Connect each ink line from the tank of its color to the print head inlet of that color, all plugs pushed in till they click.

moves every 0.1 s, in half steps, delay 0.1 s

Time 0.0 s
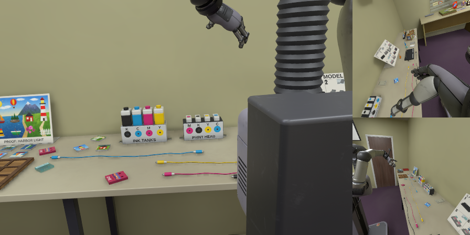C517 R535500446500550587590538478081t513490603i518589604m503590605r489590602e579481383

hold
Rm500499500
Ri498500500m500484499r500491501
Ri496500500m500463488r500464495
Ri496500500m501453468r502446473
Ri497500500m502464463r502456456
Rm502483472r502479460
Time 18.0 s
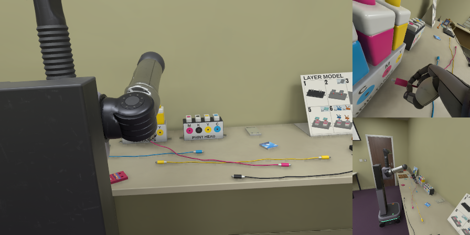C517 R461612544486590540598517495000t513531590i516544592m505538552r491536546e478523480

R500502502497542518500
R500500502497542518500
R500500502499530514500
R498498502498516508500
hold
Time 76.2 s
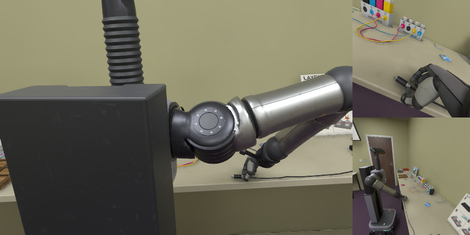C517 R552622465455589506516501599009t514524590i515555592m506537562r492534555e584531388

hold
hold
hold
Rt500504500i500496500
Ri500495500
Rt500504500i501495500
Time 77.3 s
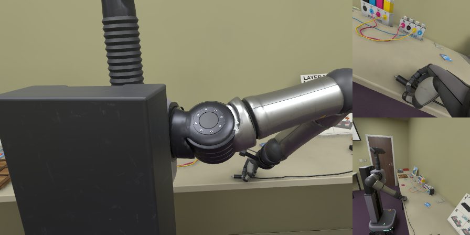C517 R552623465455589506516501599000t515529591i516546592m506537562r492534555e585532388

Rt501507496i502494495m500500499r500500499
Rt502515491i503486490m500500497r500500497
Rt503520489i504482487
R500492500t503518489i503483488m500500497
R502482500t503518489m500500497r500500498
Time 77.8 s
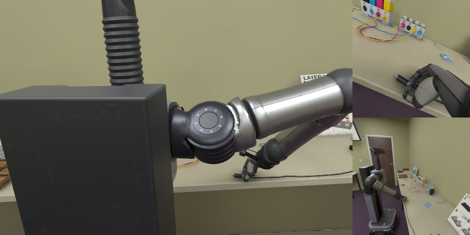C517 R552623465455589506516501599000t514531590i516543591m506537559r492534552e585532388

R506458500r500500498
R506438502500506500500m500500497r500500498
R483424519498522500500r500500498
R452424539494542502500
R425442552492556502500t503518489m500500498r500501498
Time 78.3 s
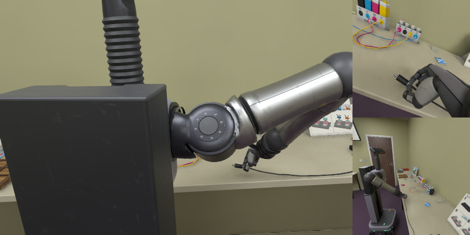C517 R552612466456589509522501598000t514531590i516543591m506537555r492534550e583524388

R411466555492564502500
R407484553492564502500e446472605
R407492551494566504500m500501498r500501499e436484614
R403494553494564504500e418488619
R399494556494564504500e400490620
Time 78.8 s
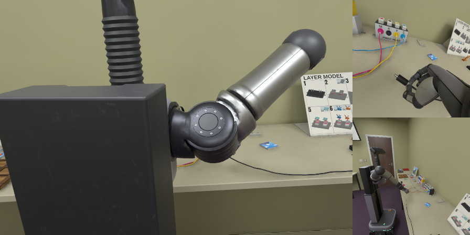C517 R534606478461589523563507577000t514531590i516543591m506538553r492535548e571512407

R405496551494552502500
R420496542496540502500
R449496525498524502500
hold
hold
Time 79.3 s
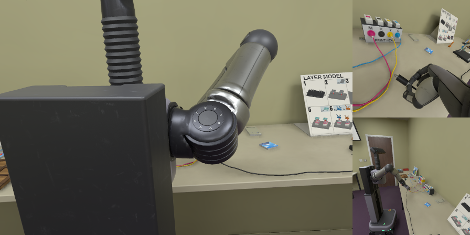C517 R517605488468589532584511553000t514531590i516543591m506538552r492536547e552511427

hold
hold
B501501500
B503506504
R498500500 B508517512
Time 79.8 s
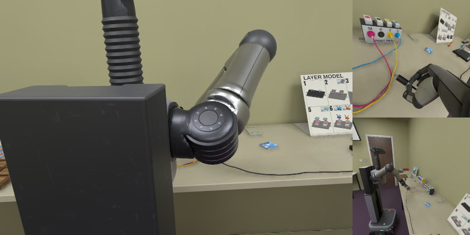C517 R517605488468589532584511553000t514531590i516543591m506538552r492536547e551511428

B514530521
B519542528
R492500506498500498500 B523551534
B525557539
B526560541
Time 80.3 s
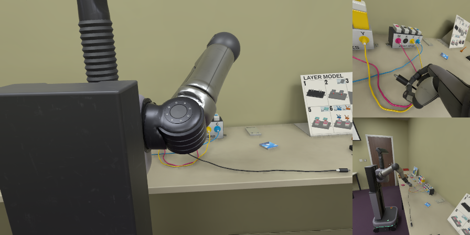C517 R490605504466589529579511560000t514531590i516543591m506538552r492536547e532511444

B526560541
B525557539
B523551535
B519543529
B515532522
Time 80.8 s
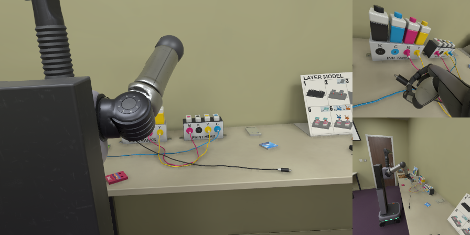C517 R445605524462590524570511570000t514531590i516543591m506538552r492536547e495511470

B509520514
hold
hold
hold
hold
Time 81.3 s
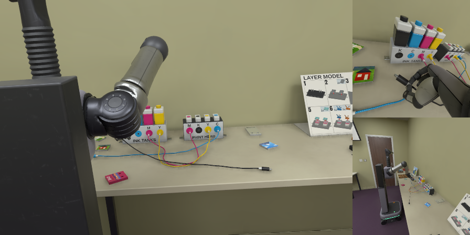C517 R435605527461589523568511573000t514531590i516543591m506538552r492536547e483511477

hold
hold
hold
hold
R500500502498510500500
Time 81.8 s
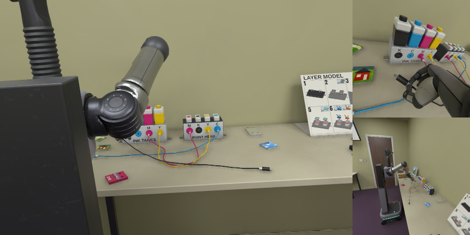C517 R435605527461589522568511573000t514531590i516543591m506538552r492536547e483511477

R502502504498522500500
R500506508496536500500
R501508510496548502500
R497510512494556502500
R497512512492564502500
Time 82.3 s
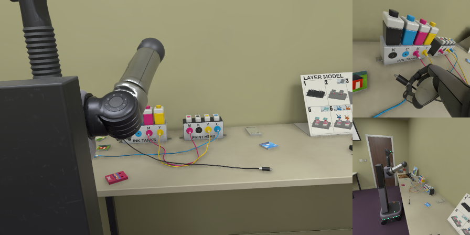C517 R435607529466590528582513556000t514531590i516543591m506538552r492536547e479512479

R495512512492566502500
R495514512492568500500
R495514516492568502500
R495514522492564500500
R496514542494546502500
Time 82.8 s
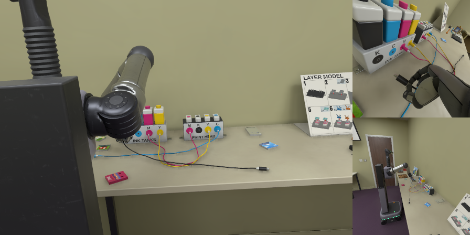C517 R435610532481591536598517510000t514531590i516543591m506538552r492536547e470518484

R497514558
R497510558
R498504544
R499500522
R498498508
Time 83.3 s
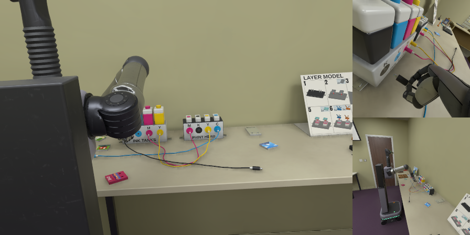C517 R435612543486592536598517495000t514531590i516543591m506538552r492536547e464526488

hold
R500498500
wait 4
R500498496
hold
hold
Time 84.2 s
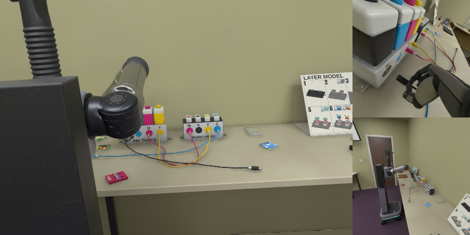C517 R435612543485592537598518495000t514531590i516543591m506538552r492536547e464526488

hold
R500498504494502500500
R498496508490502501500
R499496512486502501500
R499498510488502501500
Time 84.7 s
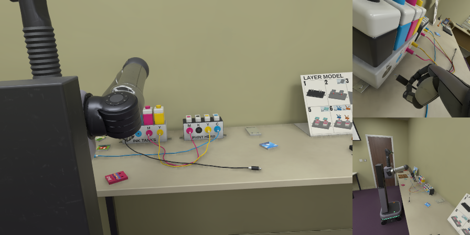C517 R435612544486593533598518494000t514531590i516543591m506538552r492536547e464527488

R499498510490500501500
R499498512
R499498512
R499498512
R499498510
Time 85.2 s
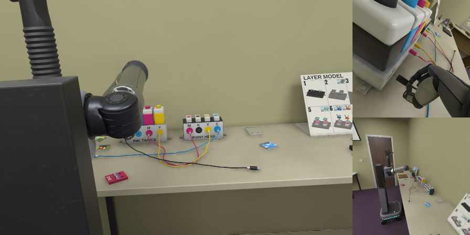C517 R435612547485595528598518492000t514531590i516543591m506538552r492536547e463530489

R499498510
R498498508
R498498506
hold
R498498504
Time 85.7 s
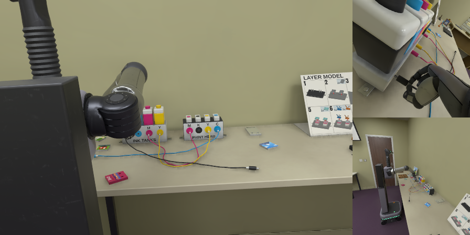C517 R435612548485595528598517492000t514531590i516544591m506538552r492536547e462531489

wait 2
R498498508
R497498514
R497498520
R497498522
R497498526
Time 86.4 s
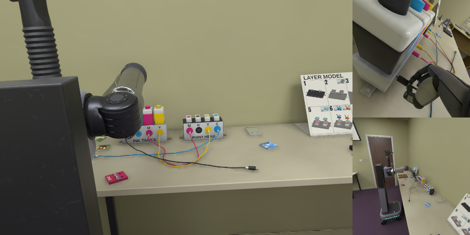C517 R435612549485595528598517492000t513531590i516544591m506538552r492536547e461532489

R496498530502500500500
hold
hold
hold
hold
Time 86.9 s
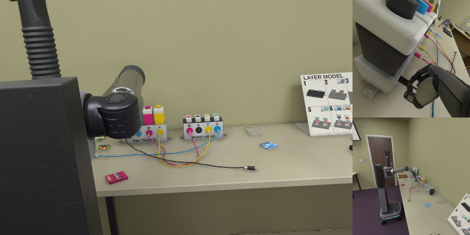C517 R435612551486595528598517492000t512532590i516544591m506538552r492536547e460534489

R498498506t505516490i504484489m500500501
R499498490t503507495i501494495m499499504r500499503
R501496480t502497500i499505499m499499506r500500505
R501492474t502493501i499510500m500499505r500500506
R500484472t501492501i499510501m500500506r500499505
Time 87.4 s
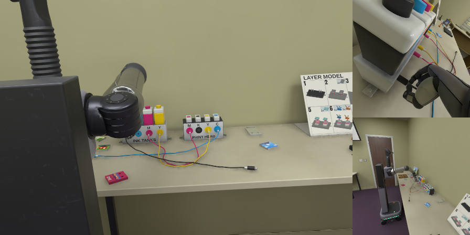C517 R434612550485595529598518492000t514530590i516547591m505537557r492535551e461532489

R501474474
R496464472500494500500t500498500i500502500m500500504r500499502
R494458466502486500500
R486460461506466500500i500499500
R478468457510450499500
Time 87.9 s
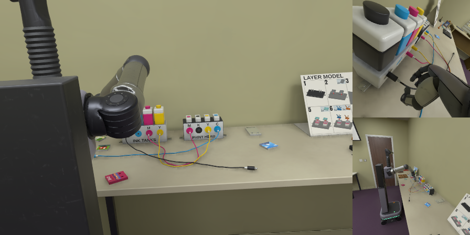C517 R434606543484594529598517497009t515524591i515555591m505537562r492534555e465525487

R472480459512436499500
R468490464512432499500
R468496468512430499500
R468498470512432499500
R468500472512432501500
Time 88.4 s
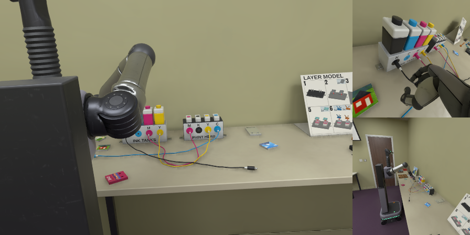C517 R428603536471592527589515543009t515524591i515554592m505537563r492534555e471516483

R469502474514432501500
R469504476512432501500
R467504476514430499500
R467504476512432499500
R465508474512430501500
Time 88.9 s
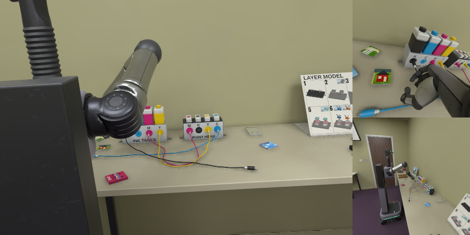C517 R421603530460590518557509582009t515524591i515554592m505537563r492534555e477513481

R465512474512432501500
R463518474512434501500
R465526478512444499500
R469530484508456500500
R479532491506474500500
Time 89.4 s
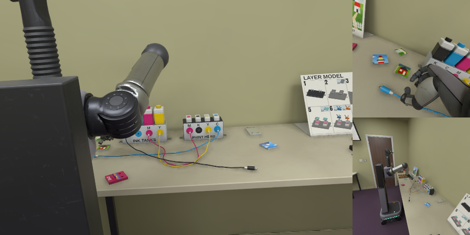C517 R414607525454589505513501599009t515524591i515554592m505537563r492534555e482516481

R488528495
hold
R498508498
hold
R498500500
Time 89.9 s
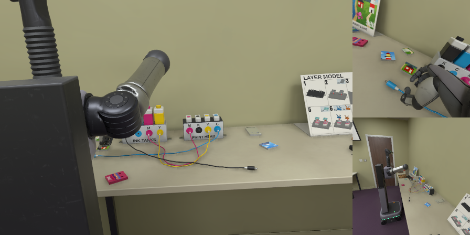C517 R412612524454589503505499600009t515524591i515554592m505537563r492534555e483522483

hold
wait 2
R490508499
R480516499
R470530500498500502500
R470536502
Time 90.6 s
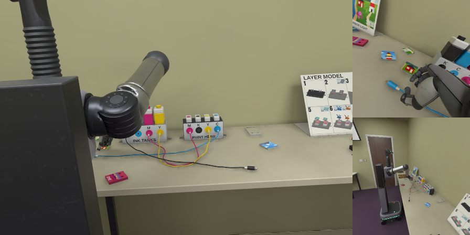C517 R411613524454589503505499600009t515524591i515554592m505537563r492534555e482523484

R476540501
R486538501
R492530498
R496522498
R498514498
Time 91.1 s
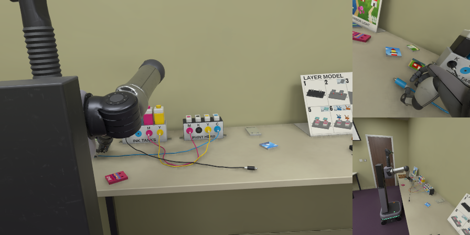C517 R406621524453588502505501600009t515524591i515554592m505537563r492534555e478530487

hold
R498504498
hold
hold
hold
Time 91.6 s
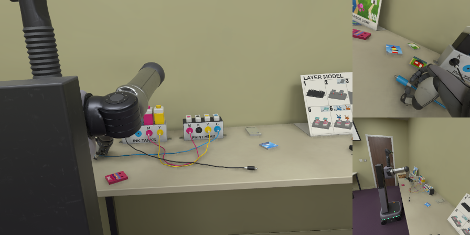C517 R406623524453588502505500600009t515524591i515554592m505537563r492534555e477532488

Rt500504500i500495500
hold
Rt500504500i501495500
Ri501495500
Ri501495500
Rt500497500i501495500
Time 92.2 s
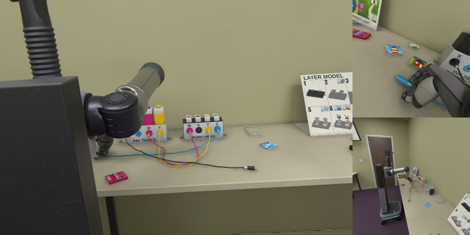C517 R406623524453588502505500600002t515528591i516549592m505537563r492534555e477532488

Rt500498500
Rt500505497i500496497m500500499r500500499
Rt501510495i501493494m500500497r500500497
Ri501494495
R500494500t501509496i501493496m500500497
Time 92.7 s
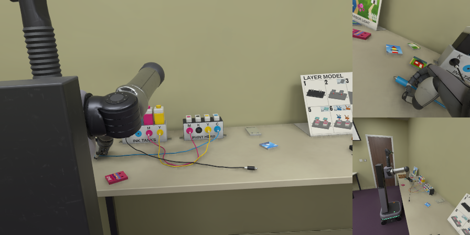C517 R406623524453588502505500600000t515529590i516544591m505537562r492534554e477532488

R502488500m500500497r500500498
R506470498500502500500r500500498e516478491
R514450497t501509496i499492496m500500497r500500498
R528436496498514500500t502510496r500500498
R546434497496534500500t502510495i499492495m500500497r500500498
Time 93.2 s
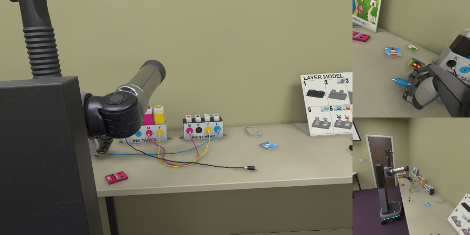C517 R407619524453588502506501600000t514530590i519543591m505537557r492534551e479529487

R558446499492554502500t503511495i500491495r500501498
R562458499492564502500i500490494m500500498r500501498
R562472501490566503500t503513493i502488492m500501498
R560480501490566503500t503515492i503486491r500501499
R558488501490566503500t504517490i503485489r500501499
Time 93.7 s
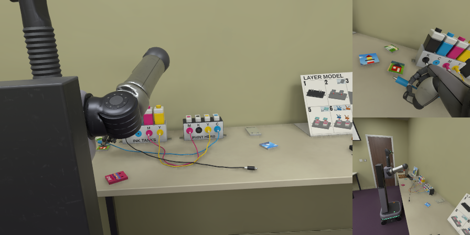C517 R418608525454588514540506592000t513530590i516543591m506537554r492535548e483519482

R556490501492566502500t504518489i503484488e504496498
R554494501492564500500t504519489e502502500
R554496501490564501500
R554498503490564501500t505519488i504484487
R556498505490566503500
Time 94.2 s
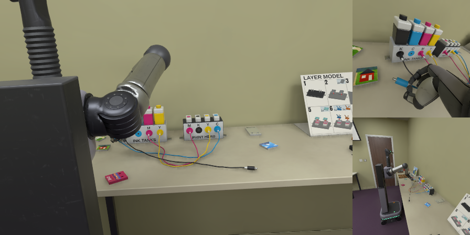C517 R431606526463589528577512562000t512531590i516543591m506538553r492536547e484518481

R558500507492566502500
R561502511492566502500
R553512523492566502500
R542526540490564503500
R525532557492552500500
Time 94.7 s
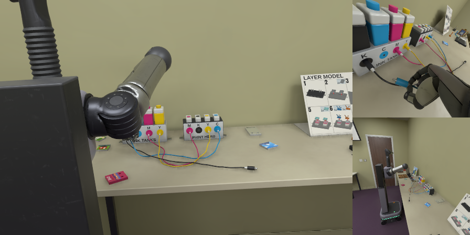C517 R444607528477590537597517518000t512531590i516543591m506538553r492536547e484520481

R512528571496532500500
R504518568
R501508552
R500502530
R499498514
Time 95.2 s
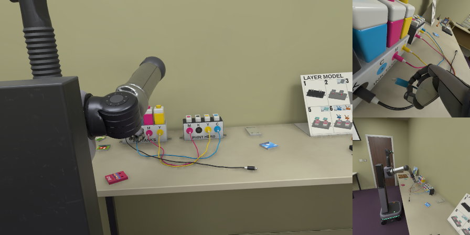C517 R448612541486591538598518494000t512531590i516543591m506538553r492536547e478528486

hold
hold
R498498498
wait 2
R500500502498506506500
R502500506495510510500
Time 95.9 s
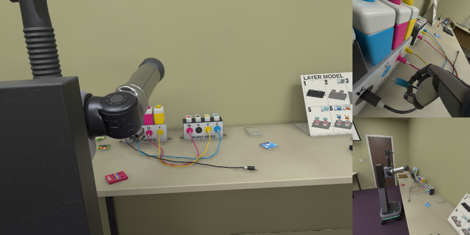C517 R448612543486591538598518494000t512531590i516543591m506538553r492536547e477528487

R505502510493514514500
R505502510493516516500
R504502508493514514500
R502502506495510510500
R500500508496506506500
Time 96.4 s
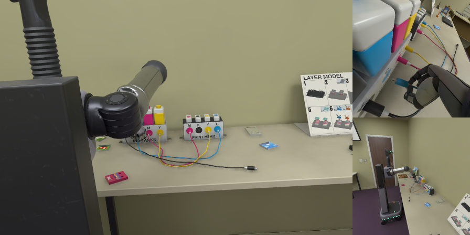C517 R449613545480591536595527484000t512531590i516543591m506538553r492536547e480530487

R499500512
R499498514
R497498514
R495494512
R491490511
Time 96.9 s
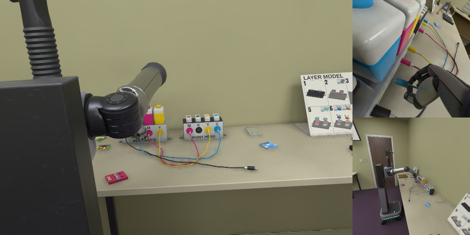C517 R449613548479591535594529482000t512531590i516543591m506538553r492536547e479532487

R491490513
R491492515
R493494520
R493496522
R494496528
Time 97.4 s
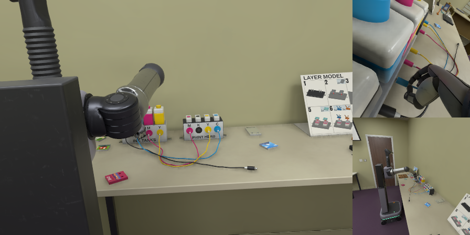C517 R448612550479592535594528481000t512531590i516543591m506538553r492536547e477533488

R494498528
hold
hold
hold
hold
R498498506t505516490i503484489m500500501
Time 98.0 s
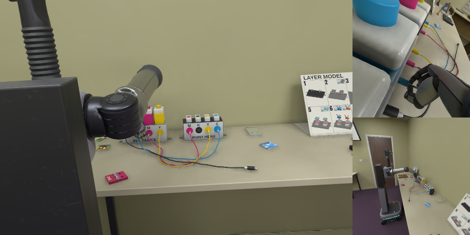C517 R447612551479592534594528481000t512532590i516544591m506538553r492536547e475534488

R499498490t504507495i501494495m500500502r500499503
R499496480t503496500i499506500m500500505r500500506
R499494474t503493501i499510501m500499505r500498507
R498484470t502492501i499511501r500499506
R500474472i499507501m500500502
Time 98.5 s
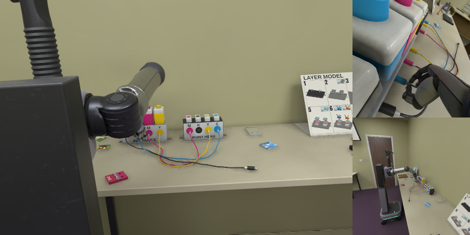C517 R447612549479591535594529482004t515528590i515551591m506537558r492534553e478532488

R506460468500504500500t500498500i500502500m500500504
R518454457500508498500i500499500
R549454437498520496500
R582462421496534492500
R610478416493546490500
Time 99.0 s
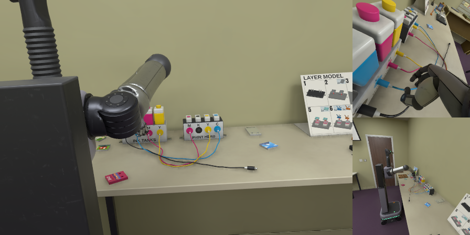C517 R452604540483592536593527475009t515524590i515554592m506537562r492534556e483525484

R622490417493552490500
R626498419493558488500
R626500421493562486500
R624502423491564486500
R620502425491564486500
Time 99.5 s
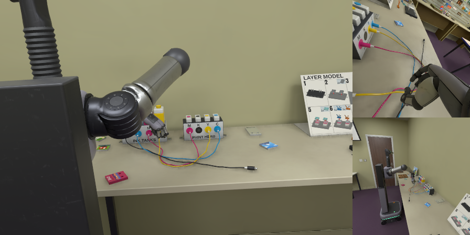C517 R479602523504594535577519440009t515524590i515554592m506537562r492534556e499521475

R618502427491564486500e562516455
R616502430491566486500
R618502429491566486500
R618502429493566486500
R620500429493564486500
